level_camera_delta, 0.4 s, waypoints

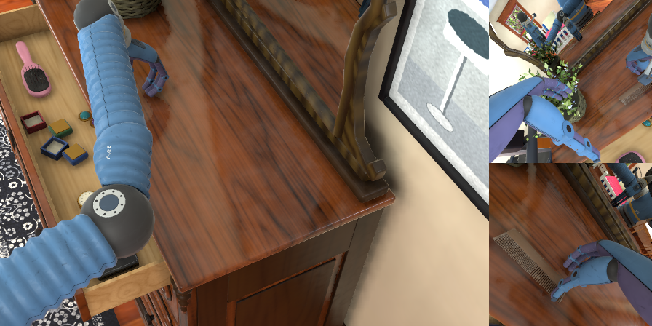R -209 1032 1077, -12 98 -14, 85 17 49, 52, tips 15 6 144, 23 72 142, 6 73 142, -10 72 137. L -377 807 1257, 0 100 0, -89 0 -46, 116, tips 15 27 139, 23 -111 142, 6 -111 142, -11 -112 137. Camera 1058, 3 77 64, 100 -4 0

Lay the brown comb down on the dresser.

R502478500500500500533t500482499i500518500m500518500r500519500 L500500500500500500500
